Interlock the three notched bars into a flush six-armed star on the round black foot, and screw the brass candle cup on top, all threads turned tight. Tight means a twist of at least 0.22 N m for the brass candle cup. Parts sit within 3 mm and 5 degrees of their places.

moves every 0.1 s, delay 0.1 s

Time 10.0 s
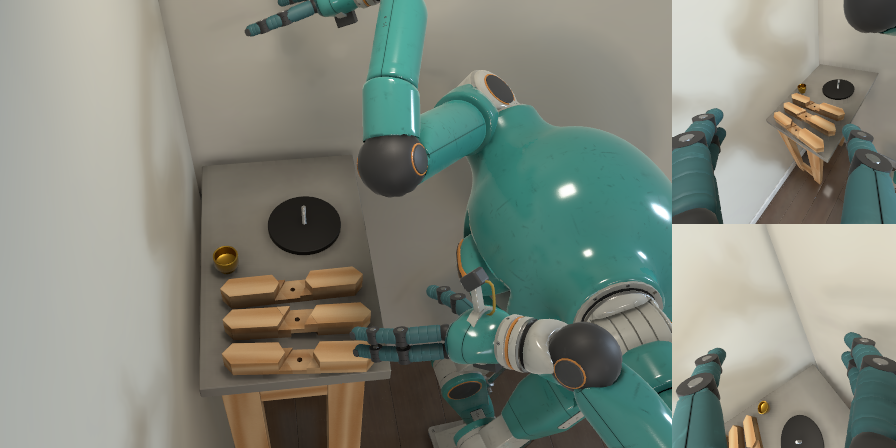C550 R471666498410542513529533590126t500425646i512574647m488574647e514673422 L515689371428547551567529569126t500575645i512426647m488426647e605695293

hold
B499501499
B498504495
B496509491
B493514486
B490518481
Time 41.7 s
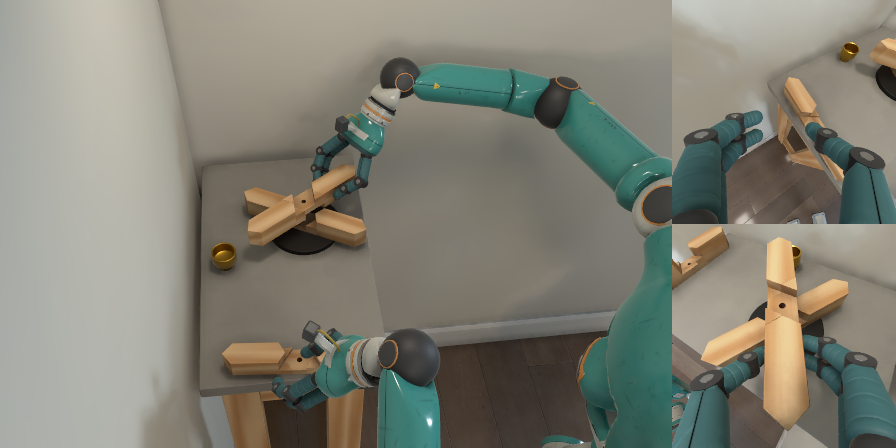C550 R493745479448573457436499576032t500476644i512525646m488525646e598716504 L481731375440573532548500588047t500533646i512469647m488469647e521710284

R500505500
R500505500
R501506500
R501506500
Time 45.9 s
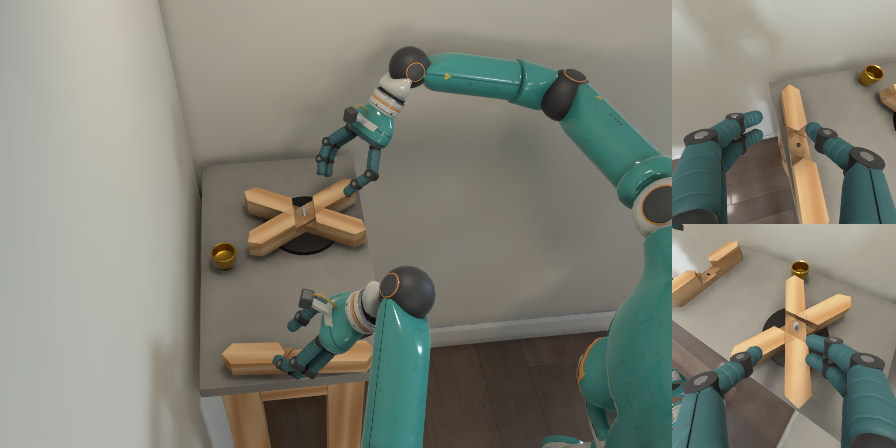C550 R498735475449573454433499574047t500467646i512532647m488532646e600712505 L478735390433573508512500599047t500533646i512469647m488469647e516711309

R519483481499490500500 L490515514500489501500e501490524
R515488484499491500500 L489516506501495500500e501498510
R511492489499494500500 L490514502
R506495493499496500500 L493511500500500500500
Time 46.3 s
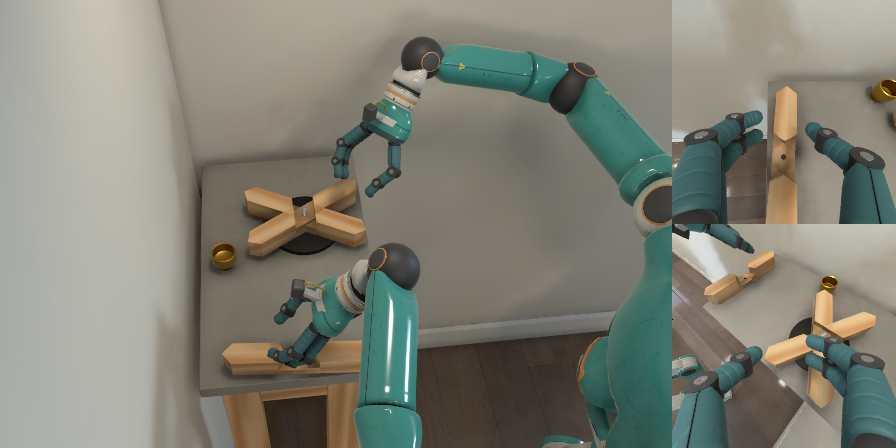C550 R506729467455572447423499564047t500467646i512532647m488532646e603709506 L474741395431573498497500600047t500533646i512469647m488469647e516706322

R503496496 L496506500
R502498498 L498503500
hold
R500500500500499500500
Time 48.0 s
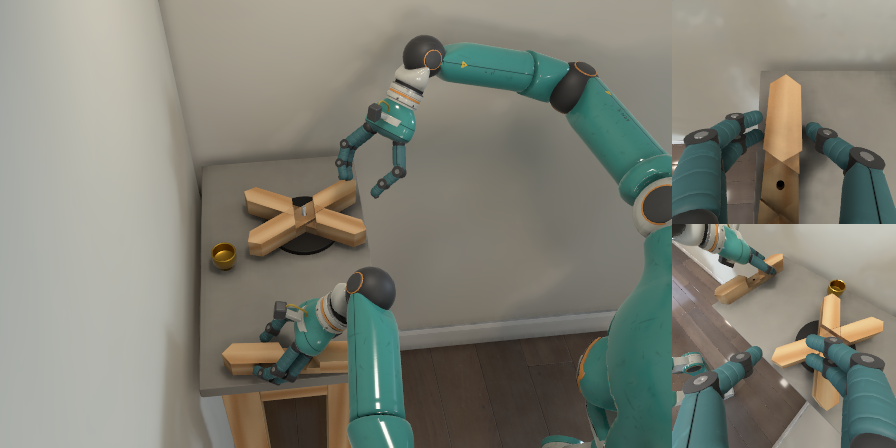C550 R507727465457572445421500562047t500467646i512532647m488532646e603709506 L467757396431573497497501600047t500533646i512469647m488469647e516714323

hold
hold
hold
Lt500495500i500505500m500505500
hold
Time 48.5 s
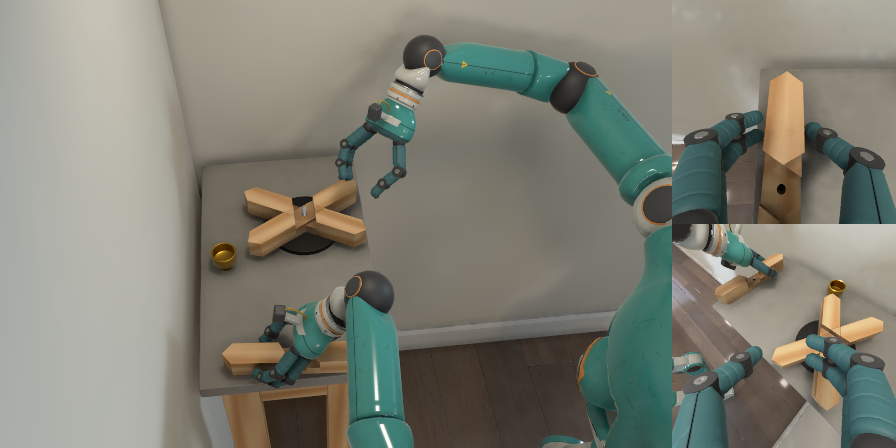C550 R507727465457572445421499562047t500467646i512532647m488532646e603709506 L467758395431572497497501600047t500533646i512469647m488469647e516715323

Lt500494500i500505500m500505500
Lt500494500i500505500m500505500
Lt500494500i500505500m500505500
Lt500498500i500501500m500501500
Lt500488496i500509498m500509498
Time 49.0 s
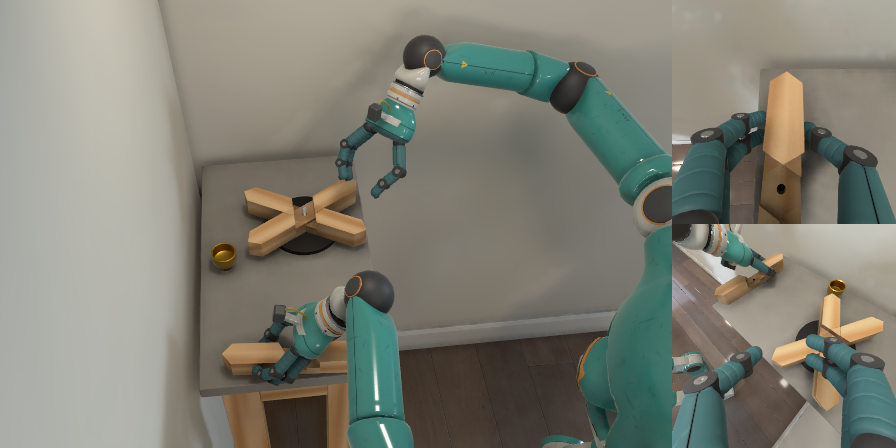C550 R507727465457572445421499562047t500467646i512532647m488532646e603709506 L467758395431572497497501600035t500526646i512474647m488474647e516715323

L499500500t500477490i500517494m500517494
Lt500470486i500524491m500524491
hold
Lt500471487i500524491m500524491
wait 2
R500498499498502499500t500495500i500505500m500505500 L500496500
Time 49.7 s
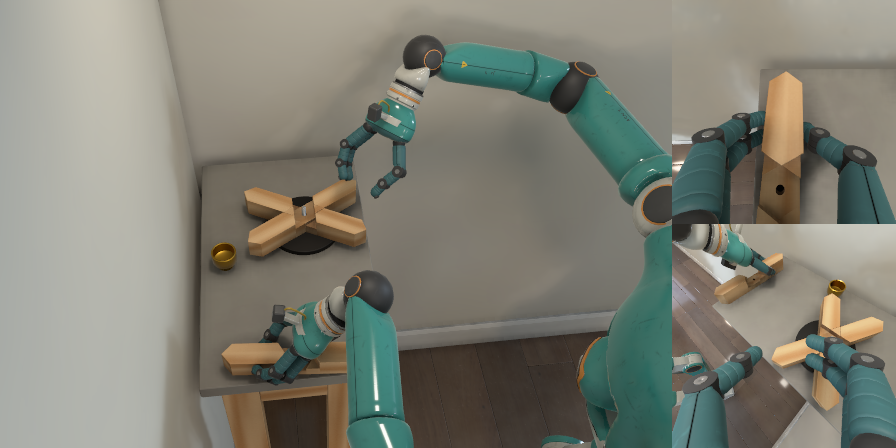C550 R507727465457572445421499562047t500467646i512532647m488532646e603709506 L467758395431572497497501600032t500524645i512475646m488475646e516715323

R500496498496503497500 L500491500
R499493496493505494500 L500482500
R498490494489508491500 L500474500501500500500
R498486492485512487500 L500465501503500499500
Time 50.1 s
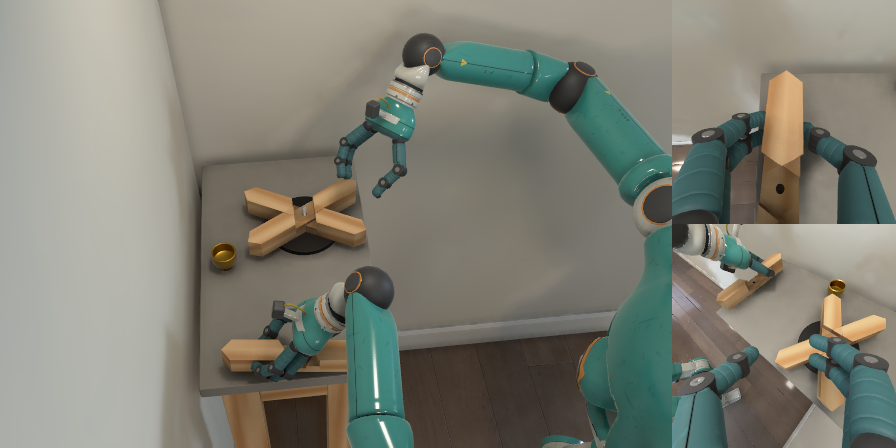C550 R507726464457570443424507565056t500463646i512536647m488536646e602709506 L467754396431572497497501600032t500524645i512475646m488475647e516713323

R497482489481515484500 L500460503506499498500
R496479487477518481500 L497462507513497497500
R496476486474519479500 L494467510522495495500
R496475485472520478500 L493472513529494494500
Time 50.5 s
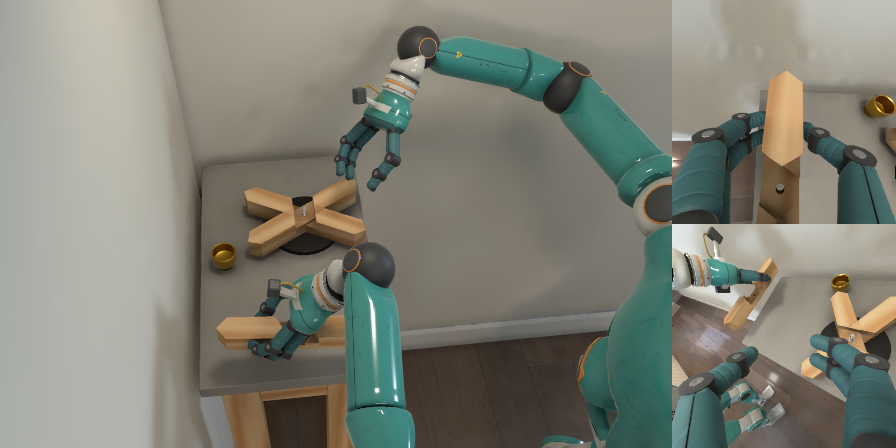C550 R506719460459564435441536573057t500462646i512536647m488536646e599708505 L467740397432574502496494600032t500524645i512475646m488475647e516706322

R496474484472521478500 L493476515533494493500
R497474485472521478500 L492478516535493493500
R497474485472521477500 L492478517536493493500
R497475484472521477500e510488503 L492478517536494493500
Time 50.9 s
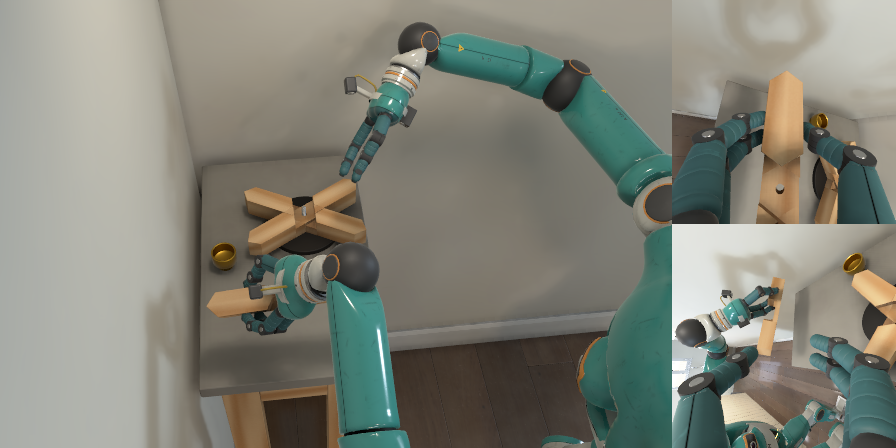C550 R504706453455547424487581557057t500462646i512536647m488536646e600707505 L463728404439572532482447583032t500524645i512475646m488475647e515709316

R497474484473521478500 L492479517535494493500
R496476484474520479500 L493480516534494493500
R495480483477517482500 L494482515532494493500
R490490481484512487500 L494485513527495494500
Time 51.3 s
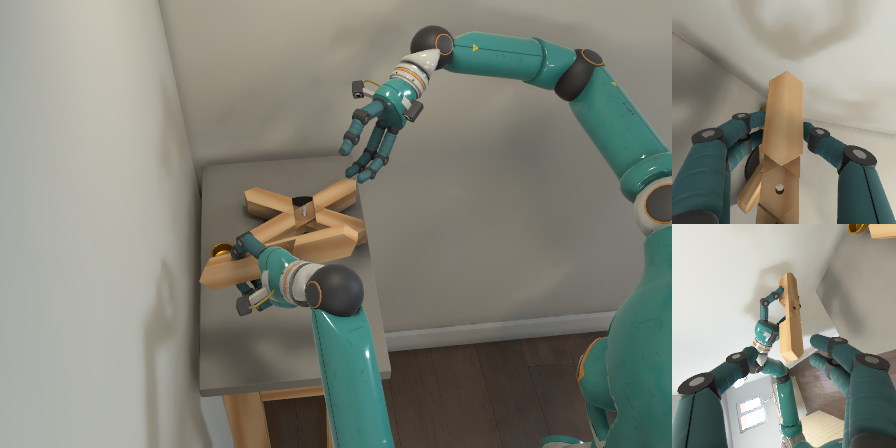C550 R502695446443532424529594518057t500462646i512536647m488536646e604701506 L460718413441554560468416544032t500524645i512475646m488475647e516719314

R486498480491507493500 L496488511522496496500
R486503481496503497500 L497491508516496497500
R488504485 L498493506512497498500
R492504490 L499495504508499499500
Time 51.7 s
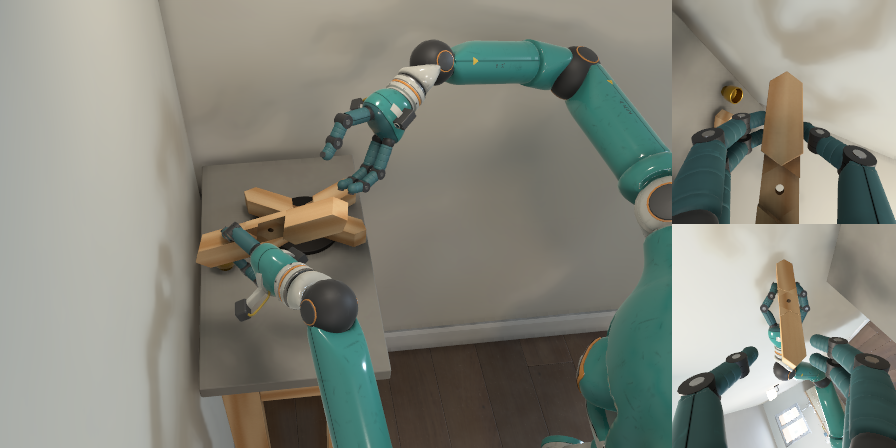C550 R497693437438528427542591499057t500462646i512536647m488536646e600700505 L458713418440536571459409511032t500524645i512475646m488475647e518727315

R495503495 L499498503504500499500
R498501498 L500499502502500499500
R499500499
hold
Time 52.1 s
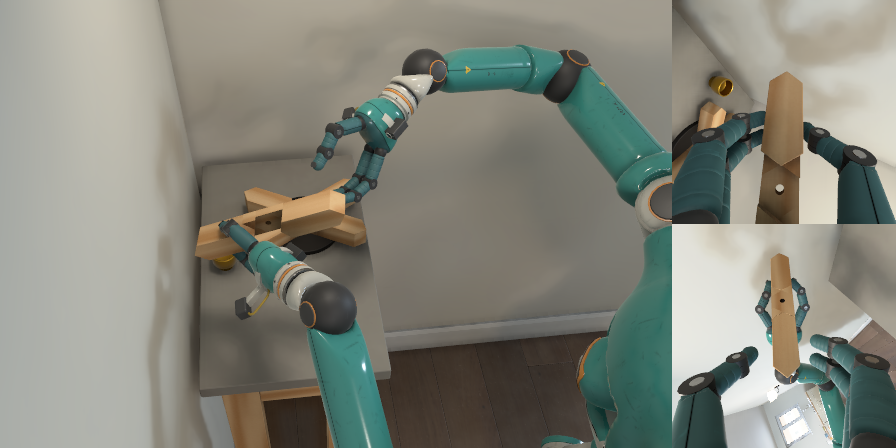C550 R494694434438528427542591499057t500462646i512536647m488536646e597701504 L457711419440531573458409504032t500524645i512475646m488475647e519729316

L500499499
hold
hold
L500500500
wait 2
R499501498
R498502494
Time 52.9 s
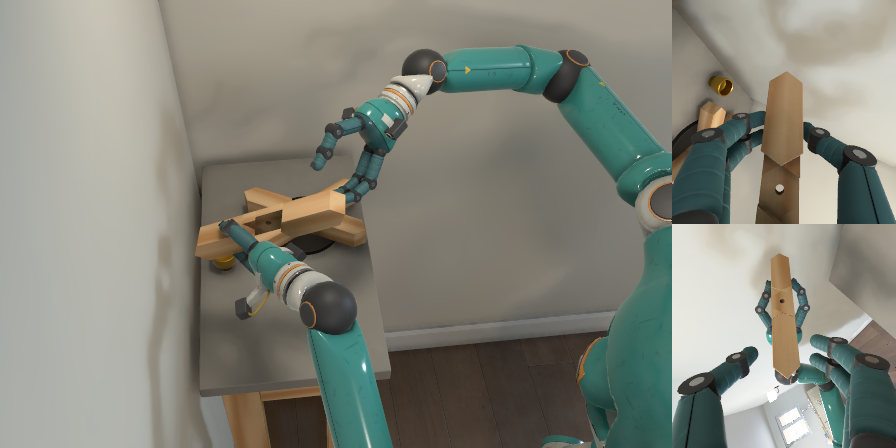C550 R494694434438528427542591499057t500462646i512536647m488536646e597701504 L457711419440531573458409503032t500524645i512475646m488475647e519729316

R495503489500500501500
R492504485
R488506480
R486507478
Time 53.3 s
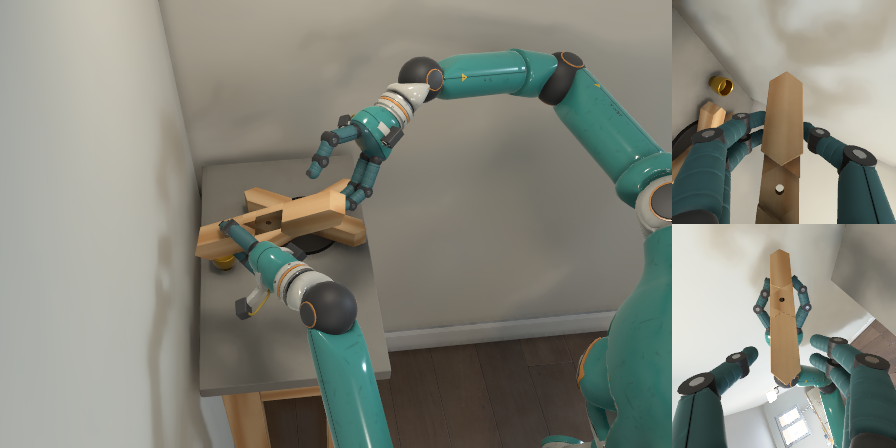C550 R492695430438527427541591499057t500462646i512536647m488536646e594701503 L457711419439531573458409503032t500524645i512475646m488475647e519729316

R487506482
R491504488500500501500
R495502493
R497502497
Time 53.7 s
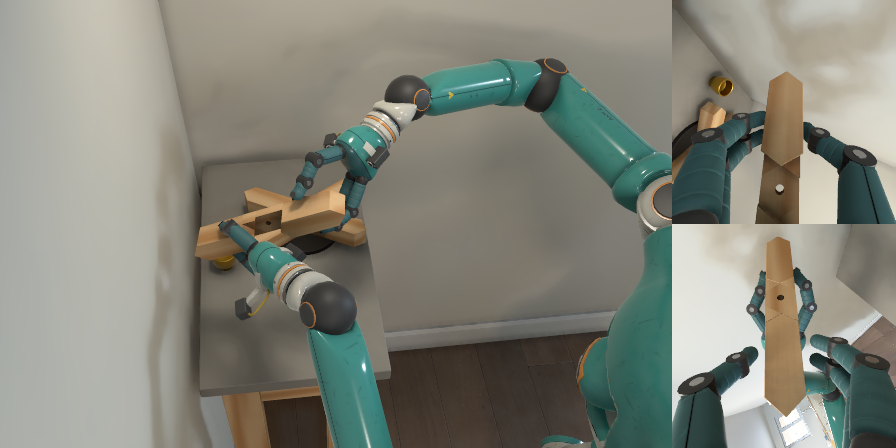C550 R487698422438527427541591499057t500462646i512536647m488536646e587702499 L457711419439531573458409503032t500524645i512475646m488475647e519729316

hold
R500500499
hold
hold
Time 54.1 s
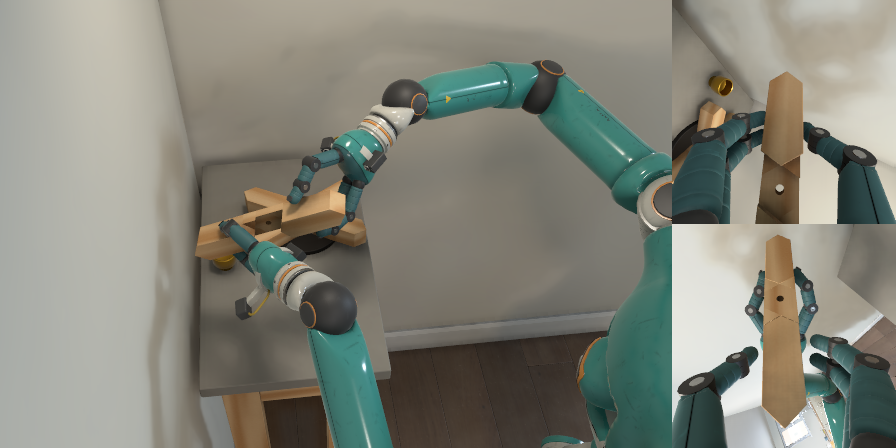C550 R486698422438527427541591499057t500462646i512536647m488536646e586703499 L457711419440531573458409503032t500524645i512475646m488475647e519729316

Rt500504500i500496500m500496501
Rt500505500i500495500
Rt500505500i500495500m500495500
Rt500505500i500495500m500495500
Rt500505500i500495500m500495500
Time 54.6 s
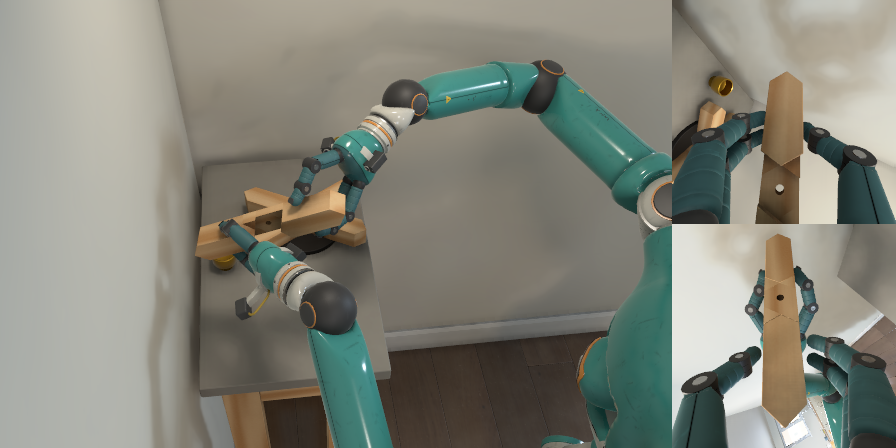C550 R486698421438527427541591499049t500467646i512532647m488533647e586703499 L457711419440531573458409503032t500524645i512475646m488475647e519729316

Rt500505500i500495500m500495500
Rt500505500i500495500m500495500
Rt500505500i500495500m500495500
Rt500502500i500495500m500495500
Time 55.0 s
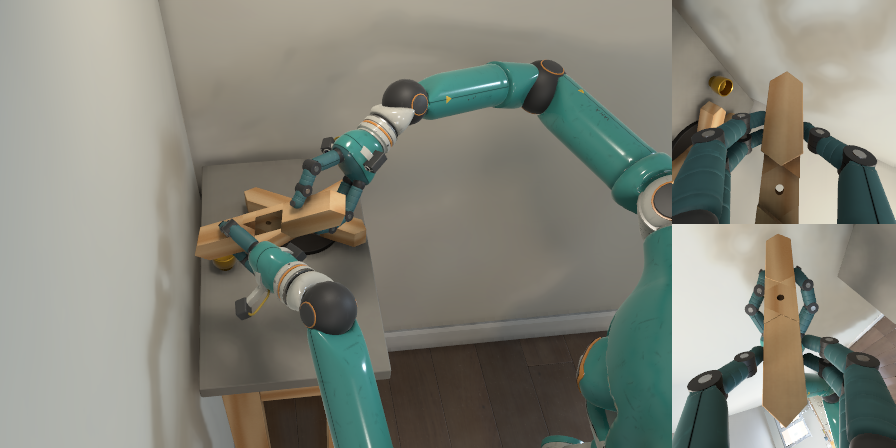C550 R486698421438527427541591499037t500472646i512527647m488527647e586703499 L457711419440531573458409503032t500524645i512475646m488475647e519729316

Ri500499500m500499500
Rt500513496i500492498m500491498
Rt500524490i500484494m500483494
Rt500531486i500477491m500477491
R500500500t500529487
Rt500529487i500477492m500477491
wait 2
Lt500485495i500513496m500513496
Lt500501500i500501500m500501500
Lt500501500i500499500m500499500
Lt500502500i500498500m500498500
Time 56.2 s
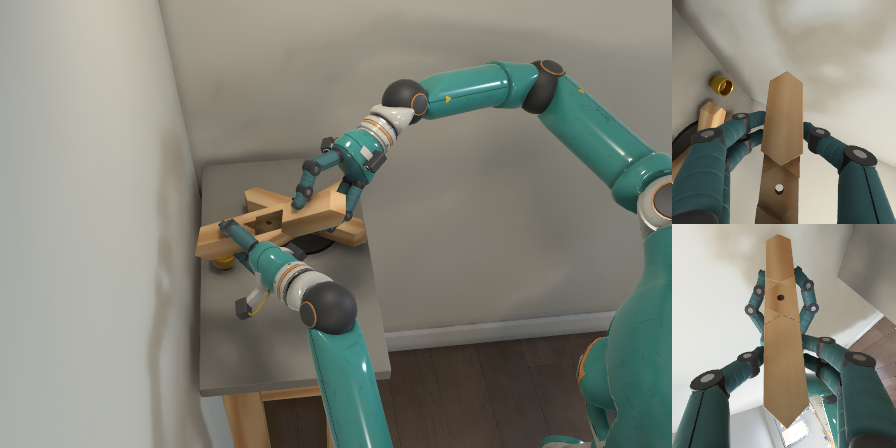C550 R486698421438527427541591499031t500475645i512524646m488524646e586703499 L457711419440531573458409503035t500526645i512474647m488474647e519729316

Lt500503500i500497500m500497500
Lt500508500i500493500m500493500
Lt500509500i500492500m500492500
Li500494500m500495500
Li500497500
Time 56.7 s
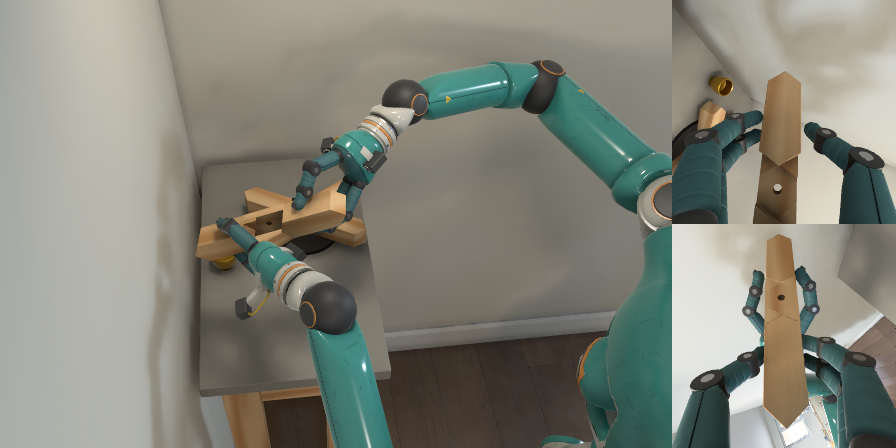C550 R486698421438527427541591499031t500475645i512524646m488524646e586703499 L457711419440531573458409503048t500533645i512468647m488467647e519729316

hold
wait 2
L502500498
L504498496
L507496491
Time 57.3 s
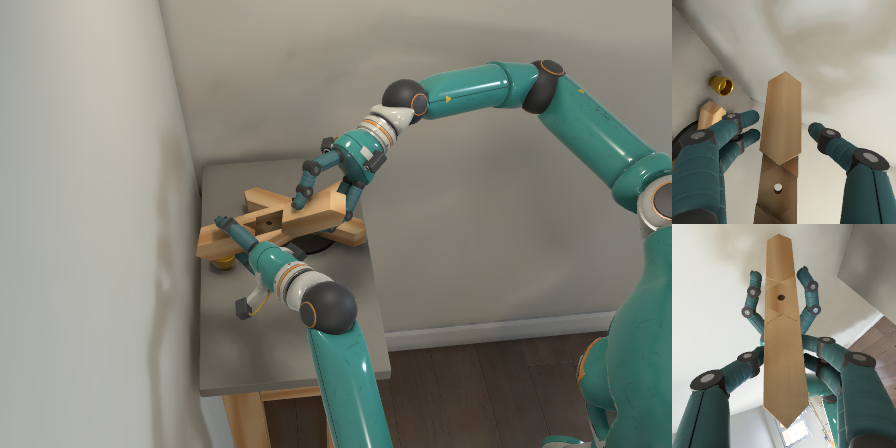C550 R486698422438527427541591499031t500475645i512524646m488524646e586702499 L458711419440531573458410503054t500536645i512465647m488465647e519729316

L511495487
R500501501501501499500 L515494482500500501500
R500502502503502498500 L518492479499500501500
R500504504506503497500 L520493476496502502500
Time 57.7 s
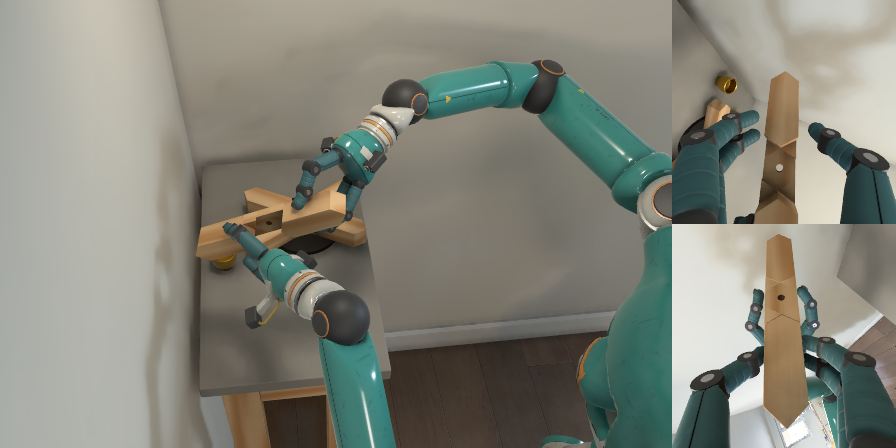C550 R486698422438527427541591499031t500475645i512524646m488524646e586702499 L461709415439531573458409503054t500536645i512465647m488465647e519730311

R500507505509505496500 L520495476493504503500
R499509507513507494500 L518500478489506505500
R499512510516508491500 L515504480485508507500
R499514513519510489500 L513508482482509509500
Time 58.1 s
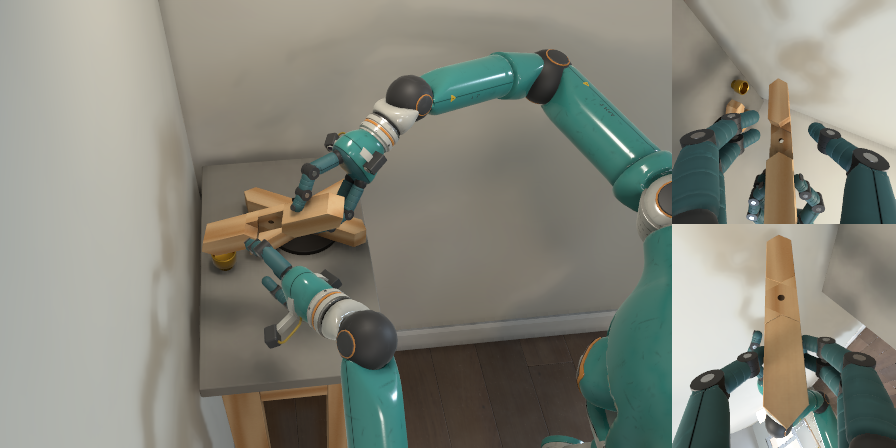C550 R485702424435541436548588508031t500475645i512524646m488524646e586695499 L470707403441535573463408514054t500536645i512465647m488465647e520728300

R498516514521511489500 L512510483480510510500
R498517514522512488500 L512511484479511510500
R498518514523513488500 L511511484478511510500
R497517514524512488500 L511510484478510510500
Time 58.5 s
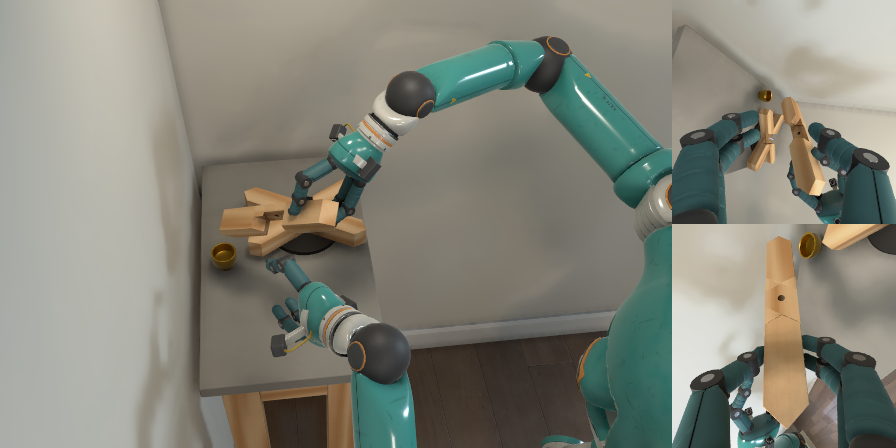C550 R485709431436567463564573523031t500475645i512524646m488524646e582687494 L476711396446547570481413545054t500536645i512465647m488465647e520721291

R497518514523512488500e476482475 L511510484479510510500
R497519514523512487500 L512511484479511510500
R498519513523512487500 L512511484479511510500
R498520513523512488500 L512511484479511510500
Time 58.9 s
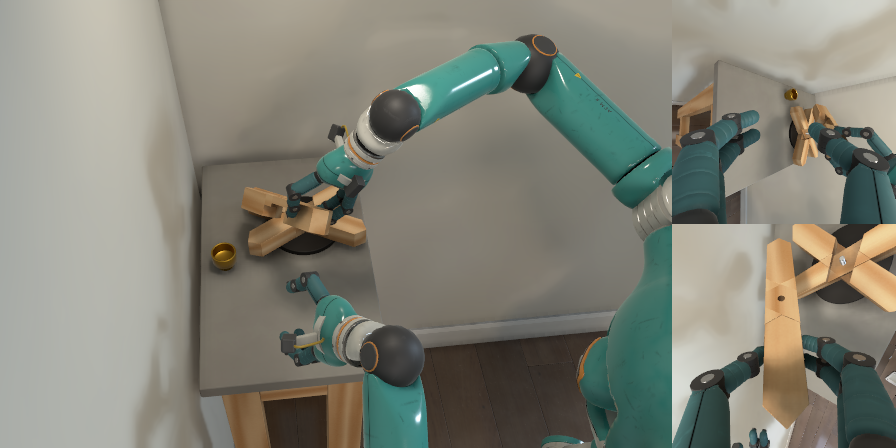C550 R484717439447585501581551531031t500475645i512524646m488524646e573680484 L481716388448560561503430571054t500536645i512465647m488465647e521714286

R497520513524512488500 L511511484479510510500
R496521514524512487500 L511511485479510510500
R496521513523512487500 L512511485479511510500
R497521513522512488500 L511510485480510510500
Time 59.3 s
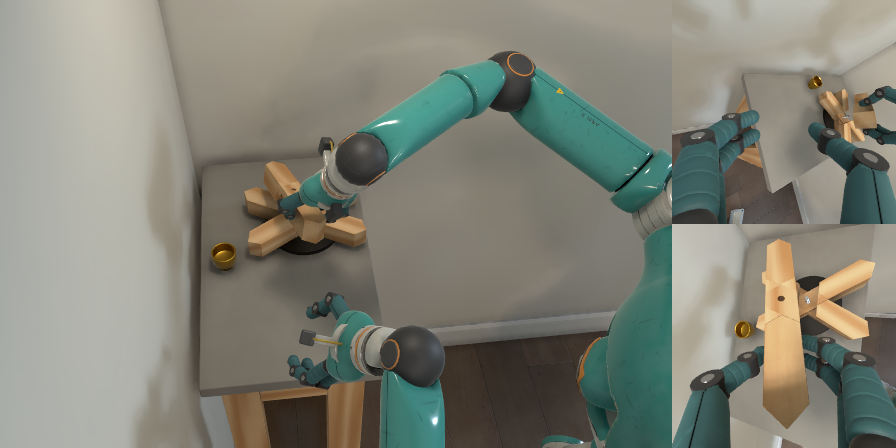C550 R483726446466586539593524527031t500475645i512524646m488524646e561678470 L486721381447569549525458587054t500536645i512465647m488465647e522708283

R498520512520510490500 L511510486481509509500
R498520509516508492500 L509508488484508507500
R499521506511505495500 L508507491487506506500
R499521503505502497500 L506505493490505505500
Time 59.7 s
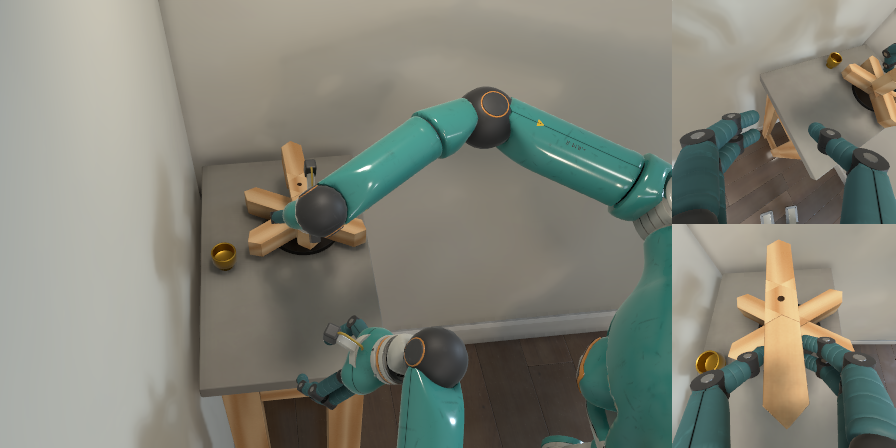C550 R482734452487574566599503516031t500475645i512524646m488524646e551683455 L490725375443573537542487590054t500536645i512465647m488465647e522704281

R500518501502501499500 L504504495493504503500
R500512500 L502502497496502502500
R500508500 L502501498498501501500
L501501499
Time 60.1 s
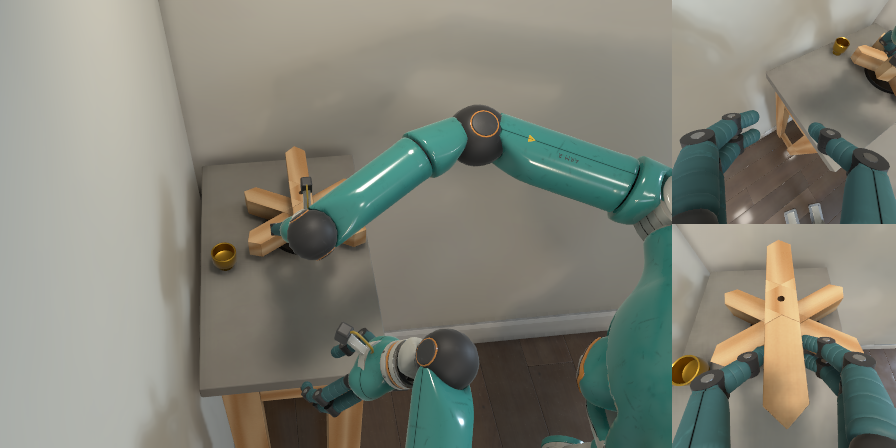C550 R482741453491571570599499513031t500475645i512524646m488524646e549688452 L492727372441574532547500588054t500536645i512465647m488465647e522703281

R501501499 L500501500499500500500
R500500499 L500500500
R500500500
hold
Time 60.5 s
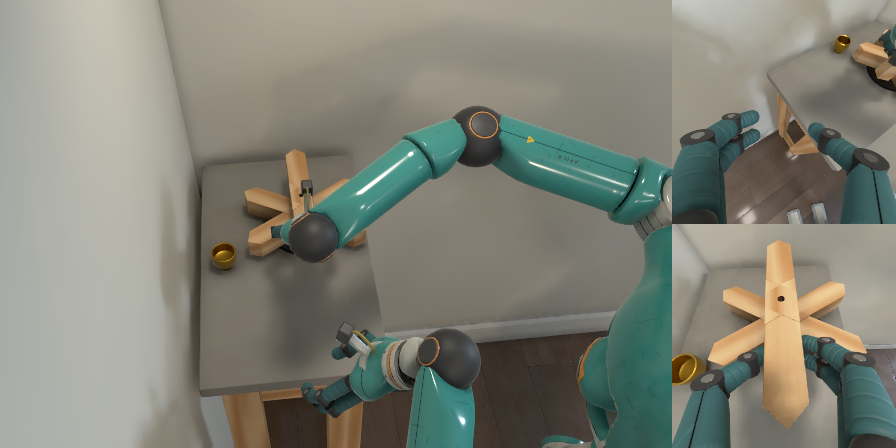C550 R482742453491571570599500514031t500475645i512524646m488524646e549689452 L492727372440574531548501588054t500536645i512465647m488465647e522703281

hold
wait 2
R501501501
R502503502500500501500
R502503503
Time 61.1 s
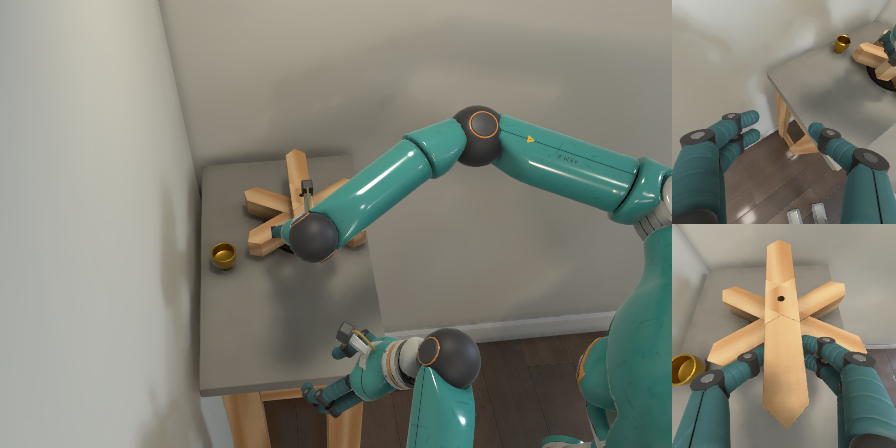C550 R482743453491571570599500514031t500475645i512524646m488524646e549689452 L492727372441574531548501588054t500536645i512465647m488465647e522703281

R501502502
R501502501
R501504500
R500505500
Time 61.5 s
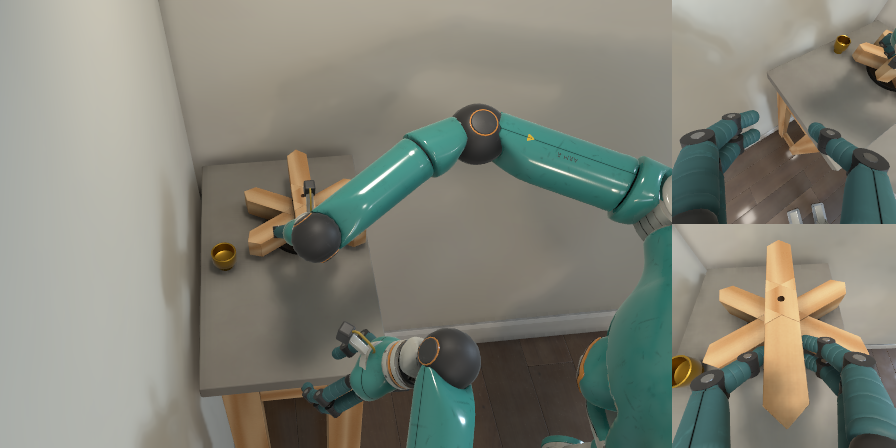C550 R483744454490571570599500514031t500475645i512524646m488524646e550689454 L492727372441574531548501588054t500536645i512465647m488465647e522703281

R500505499
R500505500
R500505500
R500504500
